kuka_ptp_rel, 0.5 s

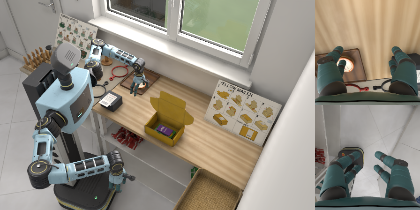R joints 111 64 -113 108 -82 84 -50, 455 -295 201, 0 0 -100, 1 -100 0, 32, tips 19 -24 131, 19 24 131, -19 23 131, -19 -24 131. L joints 98 119 -111 125 -101 80 -107, 264 479 109, 1 -1 -100, -40 -91 1, 108, tips 19 62 131, 19 -62 131, -19 -62 131, -19 62 131. Torso joints 681. Base. Camera 820 -883 1492, -20 66 -72, 95 32 3

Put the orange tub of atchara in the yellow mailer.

R: PTP_REL {A1 0.09, A2 -0.15, A3 0.07, A4 -0.21, A5 0.16, A6 0.16, A7 -0.07}
R: GRIP(31.5)
L: PTP_REL {A1 0.56, A2 0.34, A3 -2.75, A4 -20.12, A5 2.94, A6 -5.02, A7 -12.72}
L: GRIP(107.3)
SET_torso({t1 -1.5})
